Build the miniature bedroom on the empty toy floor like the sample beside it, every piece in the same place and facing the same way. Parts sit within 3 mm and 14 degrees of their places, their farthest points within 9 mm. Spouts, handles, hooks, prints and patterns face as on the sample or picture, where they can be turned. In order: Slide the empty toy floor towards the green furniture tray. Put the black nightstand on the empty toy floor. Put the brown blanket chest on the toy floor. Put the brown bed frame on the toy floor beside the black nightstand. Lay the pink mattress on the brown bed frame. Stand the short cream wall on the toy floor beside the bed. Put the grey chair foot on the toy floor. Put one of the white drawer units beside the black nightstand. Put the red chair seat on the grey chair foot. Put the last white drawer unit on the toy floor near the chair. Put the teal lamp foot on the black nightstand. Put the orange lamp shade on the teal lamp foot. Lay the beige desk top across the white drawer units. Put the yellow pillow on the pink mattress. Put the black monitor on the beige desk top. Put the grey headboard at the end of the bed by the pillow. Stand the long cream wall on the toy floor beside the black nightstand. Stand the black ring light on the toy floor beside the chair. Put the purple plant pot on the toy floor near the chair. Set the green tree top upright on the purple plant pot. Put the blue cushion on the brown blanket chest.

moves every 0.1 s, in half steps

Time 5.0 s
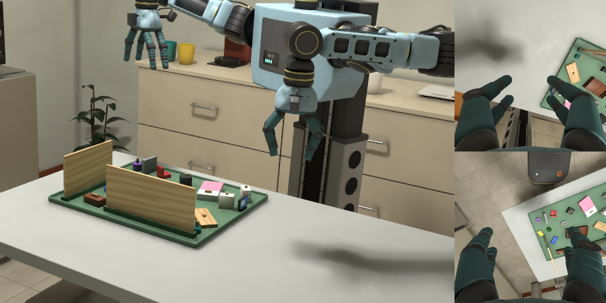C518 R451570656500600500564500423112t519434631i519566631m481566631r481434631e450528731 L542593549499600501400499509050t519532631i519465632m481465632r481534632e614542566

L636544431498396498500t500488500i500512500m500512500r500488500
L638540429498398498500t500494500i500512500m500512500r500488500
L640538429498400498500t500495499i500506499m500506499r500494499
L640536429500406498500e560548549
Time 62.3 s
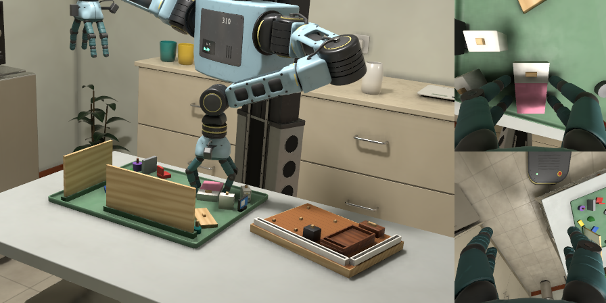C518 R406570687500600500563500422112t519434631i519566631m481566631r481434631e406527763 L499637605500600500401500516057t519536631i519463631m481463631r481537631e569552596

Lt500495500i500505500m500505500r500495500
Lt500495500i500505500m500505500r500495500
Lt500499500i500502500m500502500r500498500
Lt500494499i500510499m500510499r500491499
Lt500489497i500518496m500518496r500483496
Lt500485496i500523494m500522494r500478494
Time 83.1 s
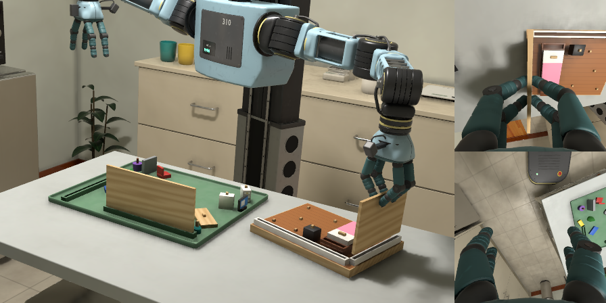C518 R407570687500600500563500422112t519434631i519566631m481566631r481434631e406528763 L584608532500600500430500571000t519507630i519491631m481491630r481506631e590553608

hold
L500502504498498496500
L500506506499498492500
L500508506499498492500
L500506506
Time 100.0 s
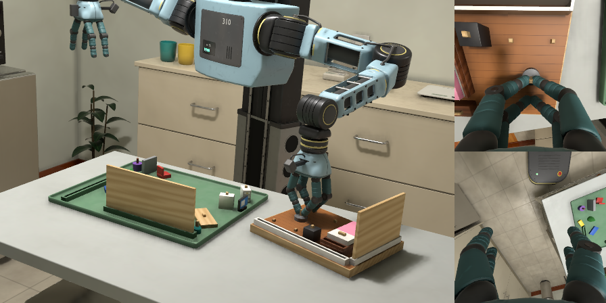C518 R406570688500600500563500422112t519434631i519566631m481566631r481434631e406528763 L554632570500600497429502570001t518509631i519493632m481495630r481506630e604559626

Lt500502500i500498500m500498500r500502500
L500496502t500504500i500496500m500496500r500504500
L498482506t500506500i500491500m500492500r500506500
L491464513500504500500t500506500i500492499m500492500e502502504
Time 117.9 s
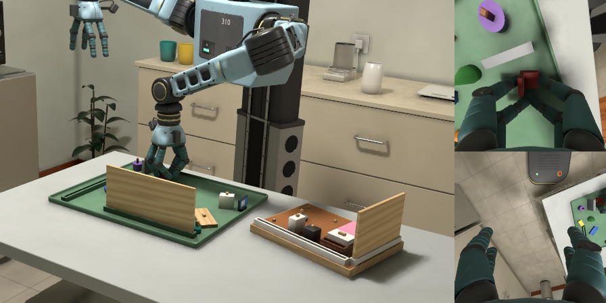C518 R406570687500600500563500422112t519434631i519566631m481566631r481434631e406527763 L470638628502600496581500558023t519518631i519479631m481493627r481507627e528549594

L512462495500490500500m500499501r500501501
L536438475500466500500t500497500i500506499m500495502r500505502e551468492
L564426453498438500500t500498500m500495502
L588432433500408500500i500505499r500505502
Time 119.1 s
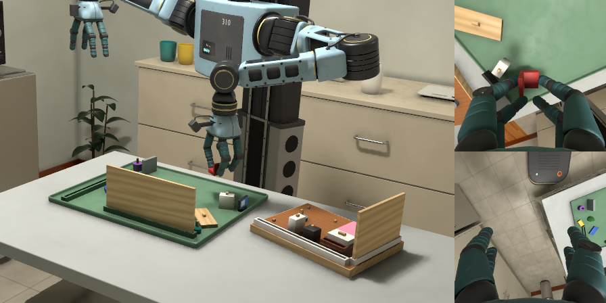C518 R406570687500600500563500422112t519434631i519566631m481566631r481434631e406528763 L507622600503600503441499580024t519519631i519479631m481489629r481511629e580551601

L590500433498374498500
L592500431500372498500i500510497m500501499r500499499e567530560
L594500431500372498500t500495499i500508498m500498501r500502501e561530559
L596500430500372498500t500496499i500507498m500496501r500504501e553532559
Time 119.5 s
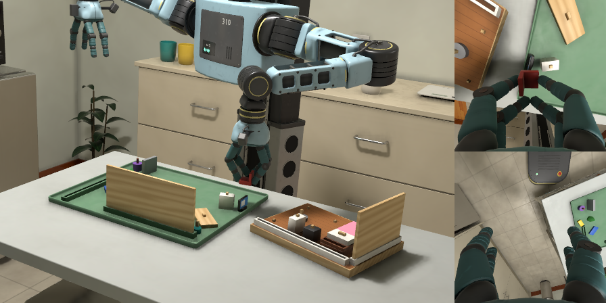C518 R407570687500600500563500422112t519434631i519566631m481566631r481434631e406527763 L522622588500600505402499519024t519519631i519479631m481492628r481508628e593556612

L600500426498374498500t500497499i500506498e544526554
L607504422498378498500i500505498m500496501r500504501e536522549
L607510422498388498500i500506498m500498501r500502501e529514540
L585518439498414498500t500494498i500509497m500502499r500498499e516512525
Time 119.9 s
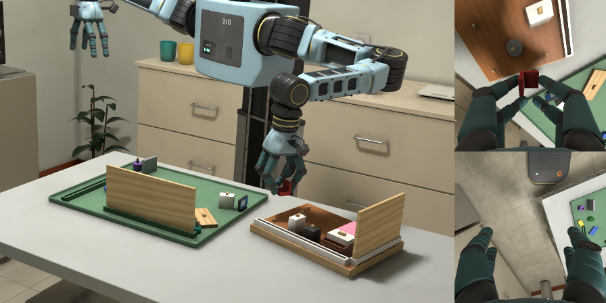C518 R407570687500600500563500422112t519434631i519566631m481566631r481434631e406528763 L539622575497600504413500450024t519519631i519479631m481488629r481512629e600560621

L558524459498444498500t500492498i500512497m500506498r500494498
L530520478498472498500i500513496m500507498r500493498
L515514491
Li500512497m500501500r500499500
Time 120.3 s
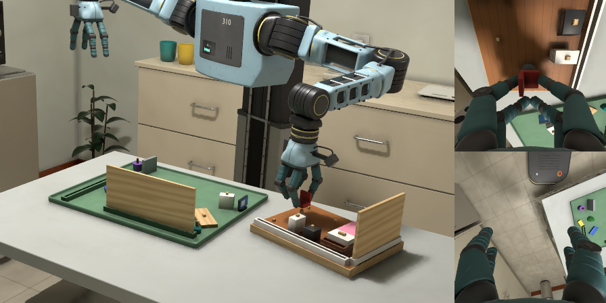C518 R407570687500600500563500422112t519434631i519566631m481566631r481434631e406527763 L546626570497600503428500430023t519518631i519479631m481493628r481507628e601561622

Lt500495499i500509498m500498501r500502501
Lt500496499i500507498m500496501r500504501
Lt500497499i500506498m500495501r500505501
Lt500498500i500505499m500495502r500505502
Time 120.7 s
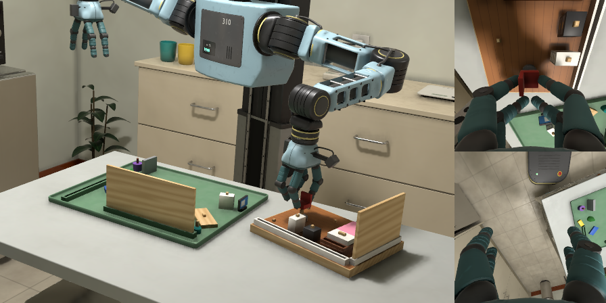C518 R407570687500600500563500422112t519434631i519566631m481566631r481434631e406527763 L547626570497600503429500430024t519519631i519479631m481491629r481509629e601561622

Li500504499m500496501r500504501
Lt500497499i500505499m500498501r500502501
L500498504
Lt500497499i500504499m500499500r500501500
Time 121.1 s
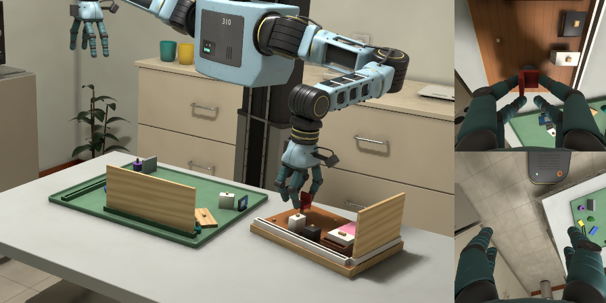C518 R407570687500600500563500422112t519434631i519566631m481566631r481434631e406527763 L547626570497600503429500430025t519519631i519478631m481487630r481513630e601561622

L500498504
Lt500496499i500506498m500501499r500499499
Li500507498m500503499r500497499
L500498502t500495499i500508498m500504499r500496499
Lt500494498i500509497m500504499r500496499
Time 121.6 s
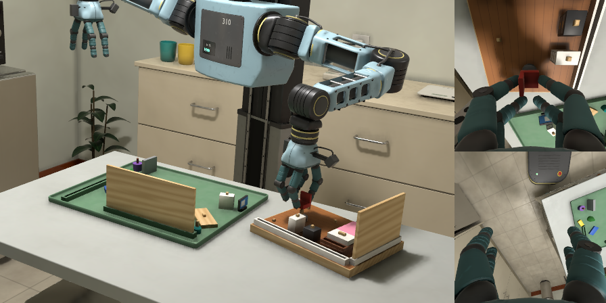C518 R407570687500600500563500422112t519434631i519566631m481566631r481434631e406527763 L547626570497600503429500430024t519519631i519479631m481488629r481512629e601561622

L500500502502500502500r500498499
L502502502t500496499i500507498m500499500r500501500
L502504502504502504500t500497499i500506499m500498501r500502501
L502506502m500497501r500503501
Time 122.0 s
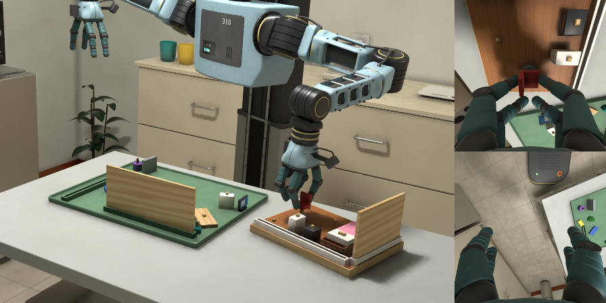C518 R407570687500600500563500422112t519434631i519566631m481566631r481434631e406527763 L547627570496600504428500430024t519519631i519479631m481489629r481511629e601561622

L502508502i500505499
L502508502500500500500
L500506504i500506498
L500506504t500496499i500507498m500501500r500499500
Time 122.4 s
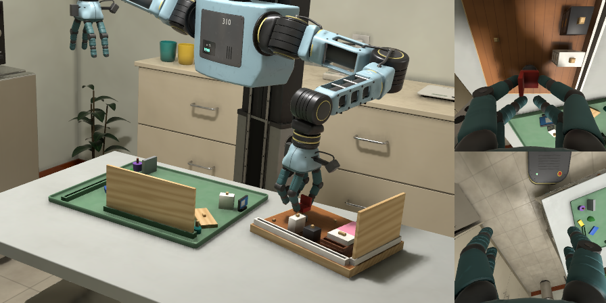C518 R407570687500600500563500422112t519434631i519566631m481566631r481434631e406527763 L547628570496600505428500430024t519519631i519478631m481488630r481513630e601561622

L500506502i500508498r500498500
Lt500495499m500502500
hold
Lt500496499i500507498m500500499
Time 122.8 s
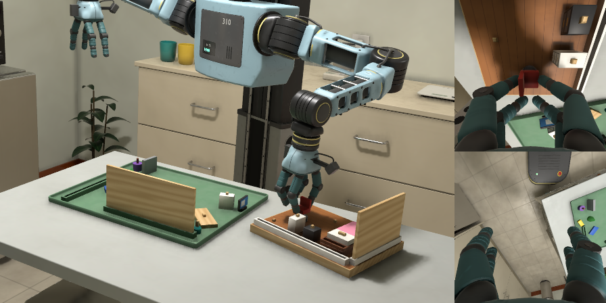C518 R407570687500600500563500422112t519434631i519566631m481566631r481434631e406527763 L547629570496600505428500430024t519519631i519479631m481489629r481511630e601561622

Lt500497499i500505498m500498500r500502500
Li500504499m500497501r500503501
L500500504t500498499m500496501r500504501
L500506504i500505499m500498501r500502501
L500510504t500497499i500506498m500501499r500499499
Lt500494498i500509497m500505498r500496498
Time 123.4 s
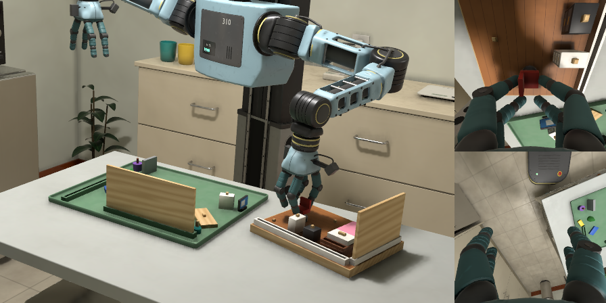C518 R407570687500600500563500422112t519434631i519566631m481566631r481434631e406527763 L547630570496600505428500430025t519519631i519478631m481486630r481514630e601560622

Lt500493498i500511497m500507498r500494498
Lt500492498i500512497m500507498r500493498
Li500513496r500494498
Lr500497499
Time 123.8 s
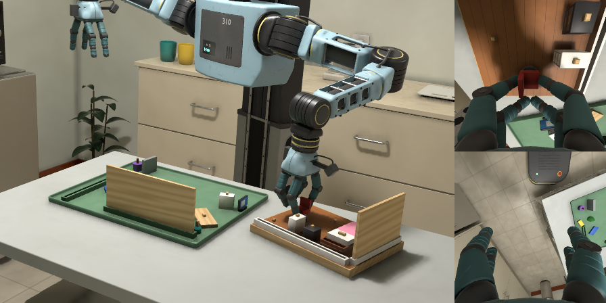C518 R407570687500600500563500422112t519434631i519566631m481566631r481434631e406527763 L547631570496600505428500430023t519518631i519479631m481493628r481507628e601560622

L502500502t500496499i500506499m500500499r500500499
Lt500500499i500499500m500499500r500502500
Lt500502500i500498500m500497501r500504501
Lt500504500i500496500m500495501r500506501
L500498502t500508500i500492500m500486502r500513502
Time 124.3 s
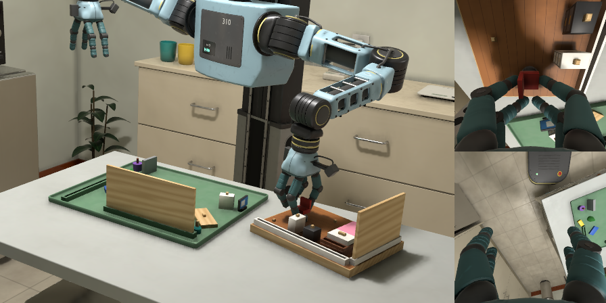C518 R407570687500600500563500422112t519434631i519566631m481566631r481434631e406527763 L547631570496600505428500430028t519521631i519477631m481491628r481511628e601560622

Li500493500m500485502r500514502
Lt500504500i500498500m500487502r500512502
Li500502500
Lm500496501r500504501
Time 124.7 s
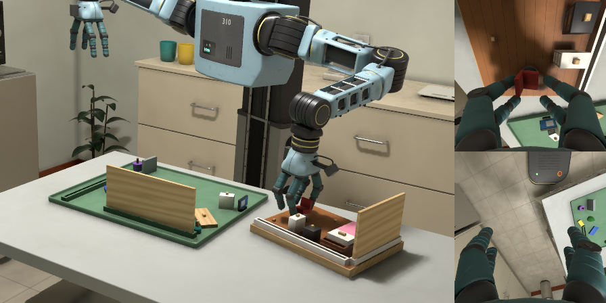C518 R407570687500600500563500422112t519434631i519566631m481566631r481434631e406527763 L547631570496600505428500430039t519527631i519472631m481476631r481524631e601560622

Lm500497500
L502488502m500498500
L502470502r500501500
L500452502
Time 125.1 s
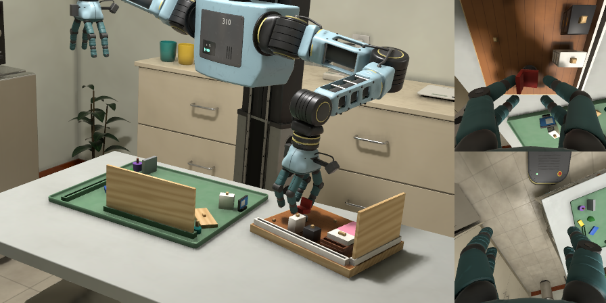C518 R407570687500600500563500422112t519434631i519566631m481566631r481434631e406527763 L547628570496600505428500430037t519527631i519474631m481474631r481526631e601560622

L500442504e502504504
L485450509500494500500e498504498
L460468519500486498500e493498487
L427484530498472498500e480492470
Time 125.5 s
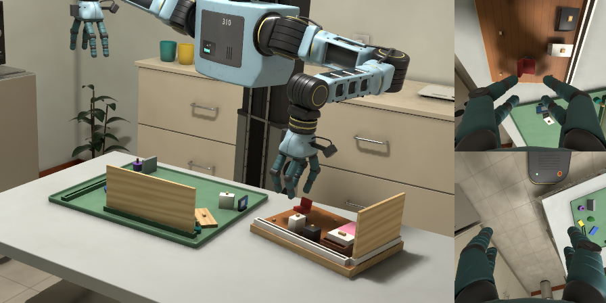C518 R407570687500600500563500422112t519434631i519566631m481566631r481434631e406528763 L543621571496600504432500427037t519527631i519474631m481474631r481526631e601561622

L396494542498456496500e466482451
L375498550496444496500e453476438
L365498555496436496500
L365504555496436496500
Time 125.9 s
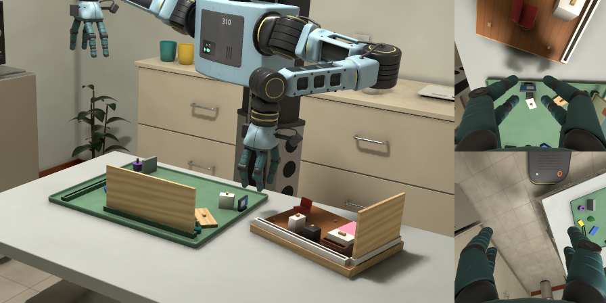C518 R407570687500600500563500422112t519434631i519566631m481566631r481434631e406527763 L525620578498600501454500411037t519527631i519474631m481473631r481526631e594557613

L371514554498440498500
L394526545500452498500
L427532530500468500500
L460530517500482500500
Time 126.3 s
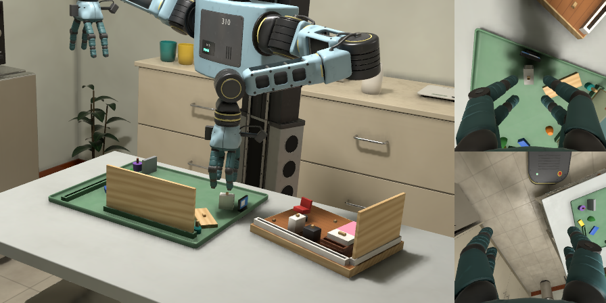C518 R406570687500600500563500422112t519434631i519566631m481566631r481434631e406527763 L506624585500600500482500402037t519527631i519474631m481473631r481526631e579550601

L483522509
L494510505500498502500
hold
L500500502
hold
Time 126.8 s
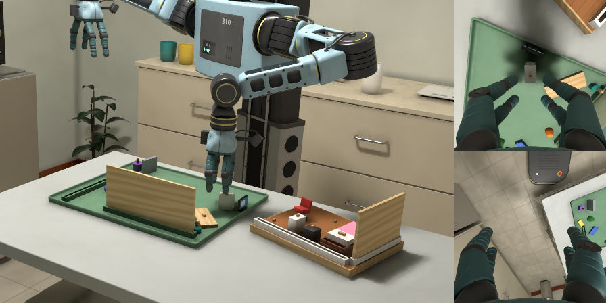C518 R407570687500600500563500422112t519434631i519566631m481566631r481434631e406527763 L504627586500600500486500401037t519527631i519474631m481473631r481526631e576550599

hold
hold
L502516502t500496500i500504500m500504500r500496500
L504532502500502500500t500498500i500505499m500504499r500495499
L502540502t500496500i500503500m500503500r500497500
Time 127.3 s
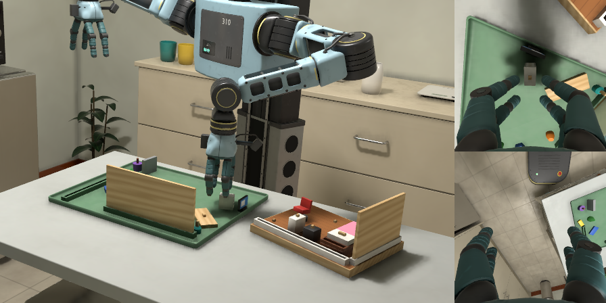C518 R407570687500600500563500422112t519434631i519566631m481566631r481434631e406527763 L504630586500600500485500401032t519525631i519477631m481476630r481523631e576550599

L502534502i500504499m500504499r500496499
L502522502i500500501m500501500r500500501
L502510502t500498499i500505499m500504499r500495499
Lt500500501i500499501m500499501r500501501
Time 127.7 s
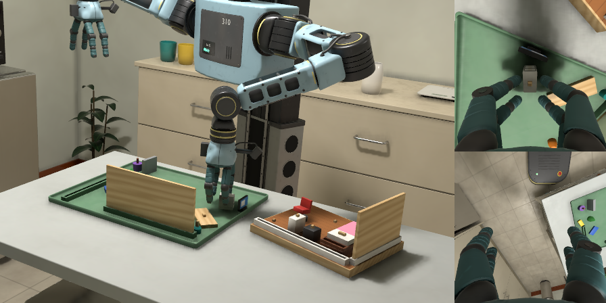C518 R406570687500600500563500422112t519434631i519566631m481566631r481434631e406527763 L504634586500600500485500401026t519522630i519480631m481479630r481520631e574550598

Lt500500501i500499500m500499501r500501500
hold
Lt500495500i500505500m500504500r500495500
Lt500494500i500505500r500495500
Lt500494500m500505500r500495500
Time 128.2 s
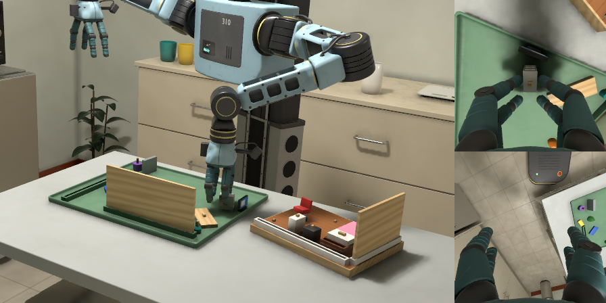C518 R406570687500600500563500422112t519434631i519566631m481566631r481434631e406527763 L504634586500600500485500401020t519518631i519482631m481481631r481518631e574550598

Lt500495500i500505500m500504500r500495500
Lt500499499i500501500m500504500
Lt500497499i500504499r500497499
Lt500492496i500512495m500509496r500491496
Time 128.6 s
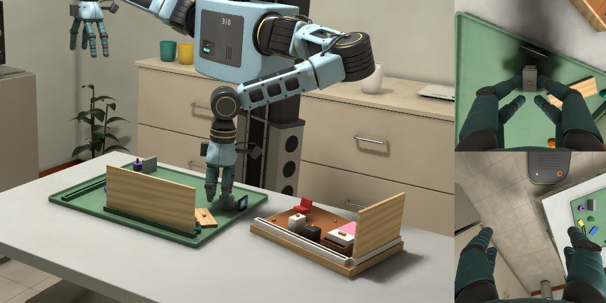C518 R406570687500600500563500422112t519434631i519566631m481566631r481434631e406527763 L504634586500600500485500401017t519516631i519483631m481485631r481514631e574550598

Lt500487495i500519492m500516493r500484493
Lt500486494i500521490m500517492r500483492
Li500521490
Lt500486495
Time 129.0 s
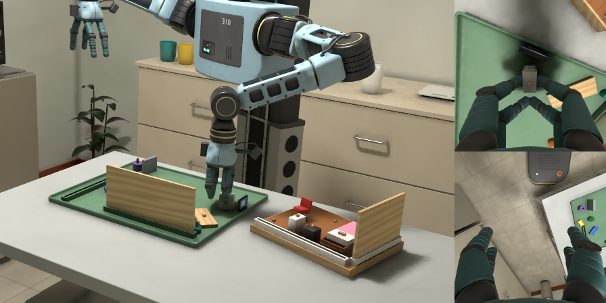C518 R406570687500600500563500422112t519434631i519566631m481566631r481434631e406527763 L504634586500600500485500401014t519514630i519484631m481494627r481505627e574550598

L500496502i500521491
L500492502
L500478502
L502460500t500487495i500520491m500508496r500492496
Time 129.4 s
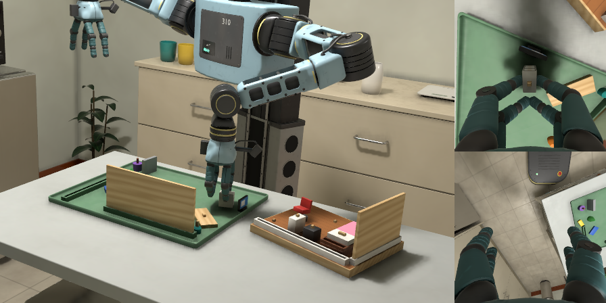C518 R406570687500600500563500422112t519434631i519566631m481566631r481434631e406527763 L504633586500600500485500401014t519514631i519484631m481494627r481505627e575550598

L508438495500494500500
L517426485500486500500t500489496i500519492m500507497r500493497
L543430461500462500500i500518492m500506497r500494497
L570446433500436500500i500518493
